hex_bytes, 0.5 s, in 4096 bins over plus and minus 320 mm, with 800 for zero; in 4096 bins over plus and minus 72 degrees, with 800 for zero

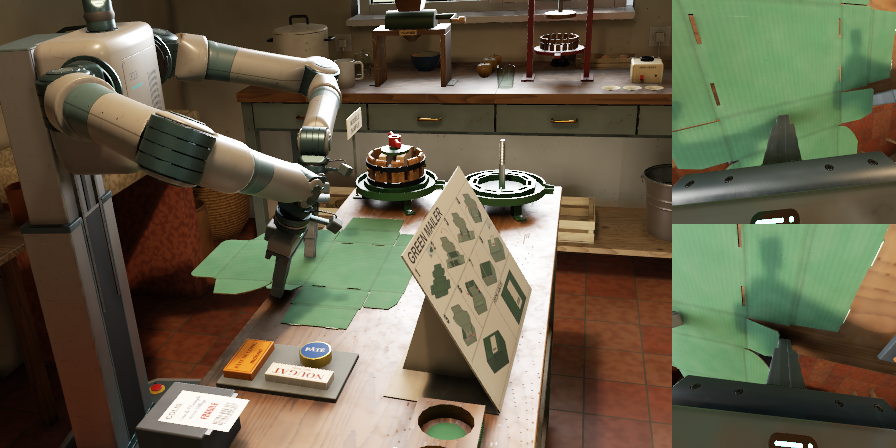R -173 717 1367, -27 94 19, -28 11 -95, 0. L -113 731 1574, -10 93 -36, -26 -37 -89, 0. Base. Camera 747, -3 39 92, 100 7 0

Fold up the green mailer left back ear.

7F76897E895989E7B1FFF8017FF800800800800FFF800800800
